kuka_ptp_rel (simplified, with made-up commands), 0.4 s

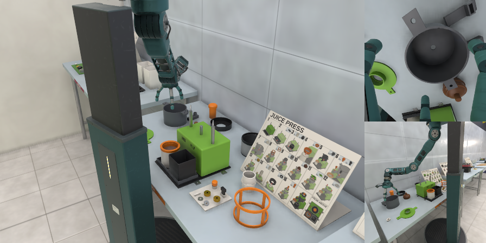R joints -33 34 57 40 -85 97, 454 326 133, -1 1 -100, 41 -91 -1, 148, tips 0 -84 152, 73 42 152, -73 42 152. Torso joints 745. Base. Camera -653 -887 860, 62 63 -46, 70 -71 -2

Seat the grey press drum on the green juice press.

PTP_REL {A1 2.27, A2 1.41, A3 -4.94, A4 0.20, A5 0.90, A6 -4.62}
